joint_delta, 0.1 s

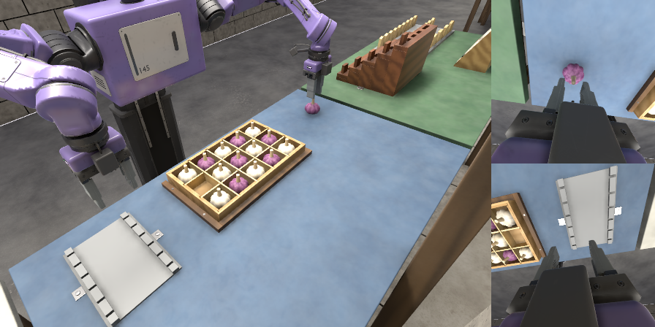R joints 156 58 21 113 -39 -87 56, 452 -340 173, 0 0 -100, 1 -100 0, 60. L joints 143 79 27 114 -59 -92 57, 431 396 81, 0 0 -100, 2 -100 0, 32. Torso joints 709. Base. Camera 933 -426 582, -55 51 -66, 71 70 -5

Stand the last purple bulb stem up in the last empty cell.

L488496497498489519494500 B500500500
